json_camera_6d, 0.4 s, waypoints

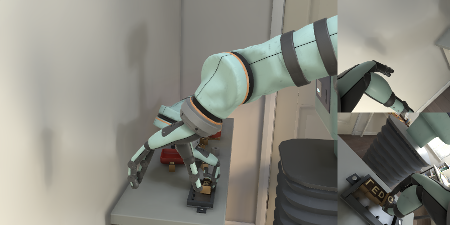R 101 192 1011, -1 96 28, 98 7 -18, 12, tips 13 22 104, 13 55 105, 6 38 52. L -3 112 606, 0 96 29, 98 6 -19, 81, tips 13 10 103, 18 -89 104, 3 -90 105. Base. Camera 513, 0 -96 -28
{"right": {"position": [0.101, 0.192, 1.011], "rotation": [0.195, -0.276, 0.941, 0.981, 0.068, -0.184], "gripper": 0.012, "thumb": [0.013, 0.022, 0.104], "index": [0.013, 0.055, 0.105], "middle": [0.006, 0.038, 0.052]}, "left": {"position": [-0.003, 0.112, 0.606], "rotation": [0.196, -0.280, 0.940, 0.981, 0.058, -0.188], "gripper": 0.081, "thumb": [0.013, 0.010, 0.103], "index": [0.018, -0.089, 0.104], "middle": [0.003, -0.090, 0.105]}, "base": [0.000, 0.000, 0.000]}

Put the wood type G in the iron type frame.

{"right": {"position": [0.102, 0.204, 1.015], "rotation": [0.195, -0.276, 0.941, 0.981, 0.069, -0.183], "gripper": 0.000, "thumb": [0.015, 0.036, 0.100], "index": [0.015, 0.042, 0.101], "middle": [0.006, 0.038, 0.052]}, "left": {"position": [-0.003, 0.112, 0.606], "rotation": [0.196, -0.278, 0.940, 0.981, 0.058, -0.188], "gripper": 0.081, "thumb": [0.013, 0.010, 0.103], "index": [0.018, -0.089, 0.104], "middle": [0.003, -0.090, 0.105]}, "base": [0.000, 0.000, 0.000]}
